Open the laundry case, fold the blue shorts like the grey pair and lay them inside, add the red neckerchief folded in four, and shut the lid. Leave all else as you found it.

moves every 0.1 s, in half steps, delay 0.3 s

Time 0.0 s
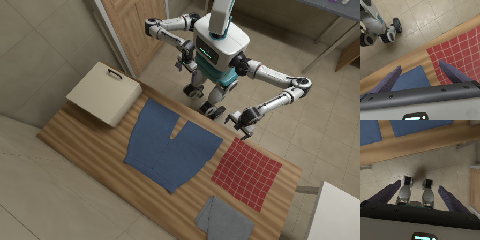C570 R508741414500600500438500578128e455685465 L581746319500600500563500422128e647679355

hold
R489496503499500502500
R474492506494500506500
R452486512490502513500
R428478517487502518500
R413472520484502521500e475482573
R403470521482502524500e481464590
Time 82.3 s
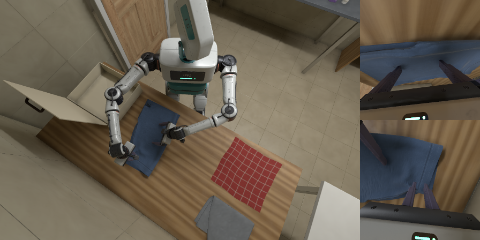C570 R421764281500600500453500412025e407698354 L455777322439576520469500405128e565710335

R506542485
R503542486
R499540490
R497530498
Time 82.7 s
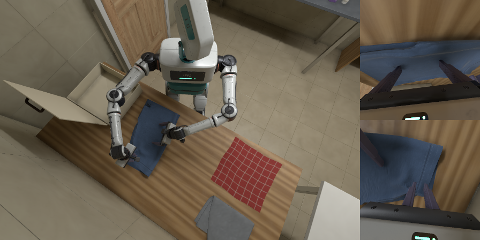C570 R422769279500600500453500412025e409699353 L455777322439576520469500405128e565710335

R488518505
R481508510
R477504512
R473504515
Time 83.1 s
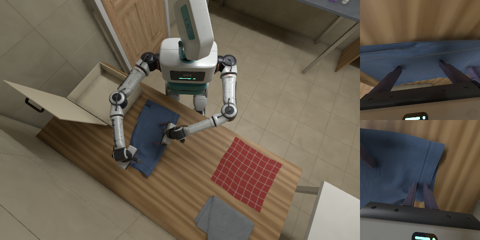C570 R421776277500600500453500412022e411704351 L455777322439576520469500405128e565710335

R471504516
R470502517
R468502516e478492515
R469502515
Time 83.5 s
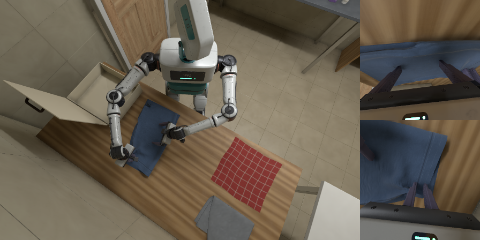C570 R416777280500600500453500412022e406704354 L455777322439576520469500405128e565710335

R471502516
R470502517
R468500516
R468500516
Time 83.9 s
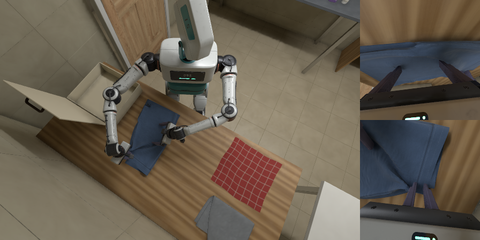C570 R409778284500600500453500412022e400703359 L455777322439576520469500405128e565710335

R473500515
R478494515
R484478516
R491462516
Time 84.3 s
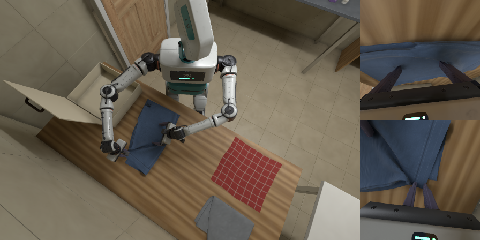C570 R403778288500600500453500412022e397703362 L455777322439576520469500405128e565710335

R502446522
R510440526
R508460518
hold
